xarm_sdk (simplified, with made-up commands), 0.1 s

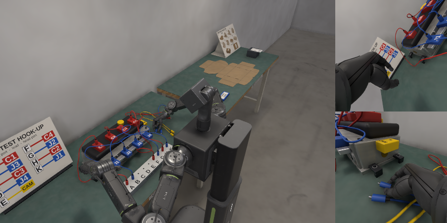R 508 -217 11, -27 55 -79, 89 45 1, 5, tips 14 26 104, 13 52 106, 5 36 62, -9 33 55, -18 32 50. L 380 429 235, 30 12 -95, -92 29 -25, 15, tips 12 -20 104, 13 -58 105, 5 -36 62, -8 -34 56, -18 -33 50. Base. Camera -352 850 1137, 48 -66 -58, -81 -59 1
right.set_servo_cartesian([508.0, -217.4, 11.5, 179.6, -38.1, 116.8])
right.set_gripper_position(53)
right.move_thumb(13.7, 26.5, 104.5)
right.move_index(13.5, 51.8, 105.9)
right.move_middle(5.2, 36.5, 61.9)
right.move_ring(-8.5, 33.4, 55.4)
right.move_little(-18.1, 32.4, 49.7)
left.set_servo_cartesian([379.8, 429.4, 234.9, -165.1, 11.3, -104.6])
left.set_gripper_position(158)
left.move_thumb(12.1, -19.8, 104.0)
left.move_index(13.1, -58.2, 105.0)
left.move_middle(5.3, -36.5, 61.8)
left.move_ring(-8.1, -34.0, 55.6)
left.move_little(-17.8, -32.6, 49.7)
base.move(0.0, 0.0, 0.0)

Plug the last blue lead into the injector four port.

right.set_servo_cartesian([507.0, -217.1, 8.5, 180.1, -38.1, 116.6])
right.set_gripper_position(31)
right.move_thumb(12.7, 26.5, 104.5)
right.move_index(13.5, 49.8, 104.9)
right.move_middle(4.9, 36.7, 61.6)
right.move_ring(-8.6, 33.3, 55.5)
right.move_little(-17.6, 32.4, 49.0)
left.set_servo_cartesian([380.0, 429.2, 235.1, -165.1, 11.2, -104.6])
left.move_thumb(12.2, -19.9, 104.0)
left.move_index(13.0, -57.9, 105.0)
left.move_middle(5.3, -36.0, 61.7)
left.move_ring(-8.1, -33.8, 55.2)
left.move_little(-17.4, -32.7, 49.2)
base.move(0.0, -0.1, 0.0)
